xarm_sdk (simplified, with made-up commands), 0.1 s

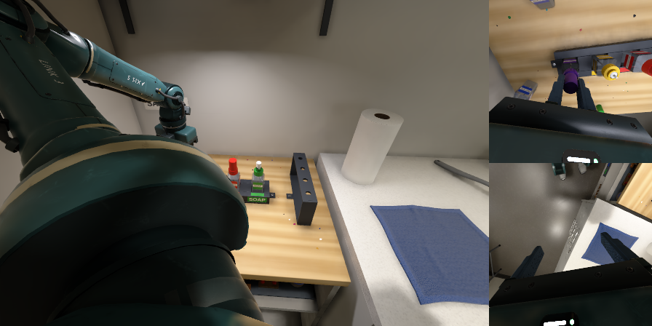R 401 -111 1240, 0 0 -100, 0 100 0, 110. L 170 633 1014, 0 1 -100, 58 -81 -1, 24. Base. Head 60 38. Camera 73 75 1418, 40 68 -61, 87 -50 0
right.set_servo_cartesian([401.4, -111.4, 1239.6, 179.9, 0.0, 179.9])
right.set_gripper_position(850)
left.set_servo_cartesian([170.0, 632.5, 1014.3, -179.5, 0.0, 35.6])
left.set_gripper_position(185)
base.move(0.0, 0.0, 0.0)
head.move(60.0, 37.7)

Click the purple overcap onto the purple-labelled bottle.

right.set_servo_cartesian([401.6, -111.2, 1239.3, 179.9, 0.0, 179.9])
left.set_servo_cartesian([169.9, 632.3, 1011.8, -179.6, 0.0, 35.6])
left.set_gripper_position(156)
base.move(-0.1, -0.1, 0.0)
